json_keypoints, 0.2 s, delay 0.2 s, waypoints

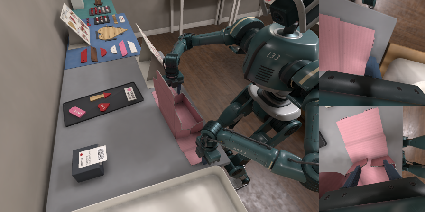R 457 -164 82, 0 0 -100, -100 -5 0, 65. L 439 231 15, 1 4 -100, -7 100 4, 0. Base. Camera 695 557 756, -15 -69 -71, -96 27 -5
{"right": {"points": [457.5, -164.1, 201.9, 499.7, -162.3, 81.9, 415.1, -166.6, 81.9]}, "left": {"points": [438.7, 226.5, 134.6, 438.7, 240.8, 15.0, 440.1, 220.9, 14.3]}, "base": [0.0, 0.0, 0.000]}

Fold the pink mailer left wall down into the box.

{"right": {"points": [458.7, -164.3, 195.6, 500.4, -162.8, 75.3, 415.6, -166.8, 75.8]}, "left": {"points": [440.2, 217.1, 163.0, 440.2, 230.0, 43.3, 441.1, 210.0, 42.8]}, "base": [-0.6, -0.2, 0.000]}
